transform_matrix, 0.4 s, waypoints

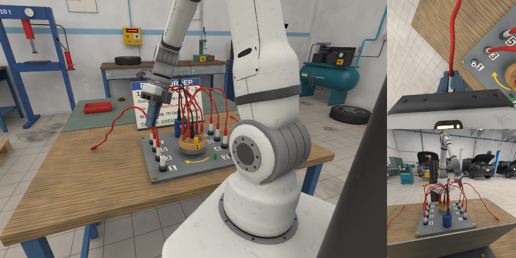R 453 -52 226, 2 38 -93, 23 -90 -36, 13. Base. Camera -31 344 475, 56 -72 -40, -79 -61 0
matrix: 0.972 0.233 0.023 0.453 0.208 -0.903 0.377 -0.052 0.109 -0.362 -0.926 0.226; gripper: 0.013
base: 0.000 0.000 0.000

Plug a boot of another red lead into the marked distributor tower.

matrix: 0.788 0.521 0.329 0.402 0.395 -0.837 0.379 -0.196 0.473 -0.169 -0.865 0.192; gripper: 0.000
base: 0.000 0.000 -0.001
